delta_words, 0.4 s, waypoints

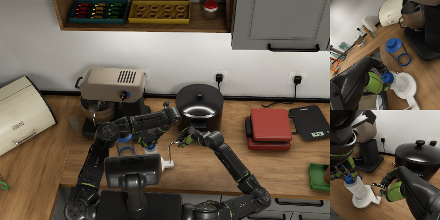R 7 1463 1126, -64 76 -3, -6 -1 100, 10, tips 15 34 125, 23 59 125, 7 59 125, -10 40 67, -21 39 60. L -132 1454 1120, -1 100 0, 100 1 8, 23, tips 16 -28 124, 24 -66 124, 6 -66 124, -10 -40 61, -21 -40 55. Camera 1637, -3 74 67, 100 4 0

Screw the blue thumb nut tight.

R left 1 tipaway 0 close 1i500500500m500500500r500500500l500500500 L left 1 cw 52 close 15t501480494i499508498m500509497r500499496l500499497
